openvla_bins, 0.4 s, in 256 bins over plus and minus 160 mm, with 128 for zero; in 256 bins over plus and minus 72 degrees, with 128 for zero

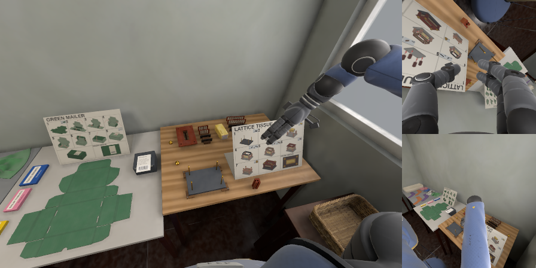R 295 10 646, -44 65 62, -63 27 -73, 36, tips 0 -30 177, 15 28 178, -15 28 178. Base. Head -13 43. Camera 1594, -1 -72 -69

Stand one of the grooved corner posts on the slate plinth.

115 151 131 129 126 117 62 128 128 128 128 128 128 128 128 128 128 128 128 128 128
